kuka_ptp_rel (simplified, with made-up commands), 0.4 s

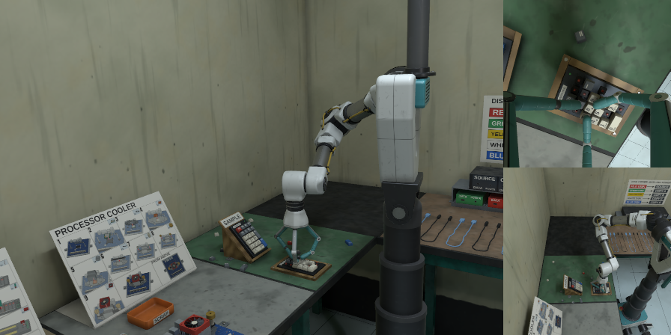R joints 65 41 -116 125 48 -69 -67, 350 -105 12, 0 0 -100, -96 28 0, 23, tips 0 -18 167, 15 9 167, -16 9 167. Torso joints 504. Base. Camera -156 1266 724, 42 -88 -24, -91 -42 -6

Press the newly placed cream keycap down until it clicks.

PTP_REL {A1 -0.33, A2 -0.03, A3 -0.15, A4 0.45, A5 -0.59, A6 -0.26, A7 0.59}
GRIP(12.8)
SET_thumb({thumb_x 0.0, thumb_y 6.6, thumb_z -0.1})
SET_index({index_x -4.5, index_y -2.9, index_z -0.2})
SET_middle({middle_x 3.8, middle_y -2.1, middle_z -0.2})
